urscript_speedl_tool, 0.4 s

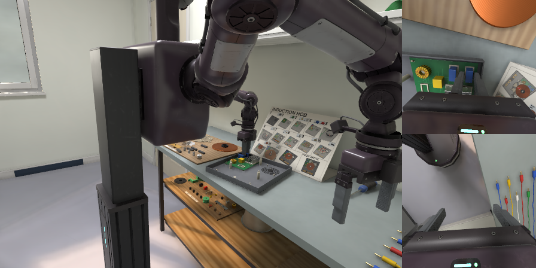R 316 253 390, 0 100 0, 94 0 34, 110. L 248 423 1163, 0 100 0, 70 0 71, 23. Base. Camera 466, 1 27 96, 100 -2 0

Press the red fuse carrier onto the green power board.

speedl(in_tool([0.000, -0.001, 0.000, 0.00, 0.00, 0.00]), a=5) # right
rq_move(0) # right
speedl(in_tool([0.183, -0.039, -0.052, 0.02, -0.02, 0.06]), a=5) # left
rq_move(203) # left
set_base([0.000, 0.000, 0.000])
